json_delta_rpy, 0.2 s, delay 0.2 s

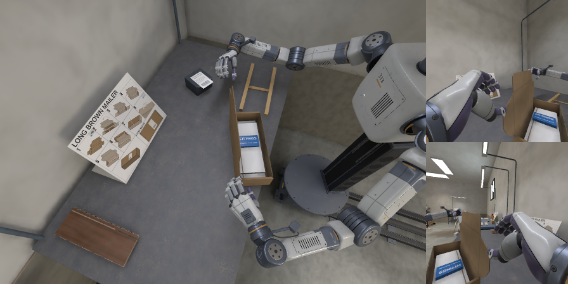R 653 -250 249, -4 86 -50, 64 41 65, 47, tips 15 16 125, 21 77 125, 4 77 125, -12 78 122, -27 80 109. L 646 275 251, -2 -86 -50, -64 40 -65, 45, tips 15 -16 124, 21 -77 125, 4 -77 125, -13 -78 122, -27 -80 109. Base. Camera 757 527 982, -1 -50 -86, -100 4 0

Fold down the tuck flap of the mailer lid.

{"right": {"position": {"x": -1.3, "y": 40.3, "z": -0.3}, "rotation": {"roll": 0.3, "pitch": 0.2, "yaw": 0.1}}, "left": {"position": {"x": 0.8, "y": -39.1, "z": -0.6}, "rotation": {"roll": 0.1, "pitch": 0.0, "yaw": -0.1}}}
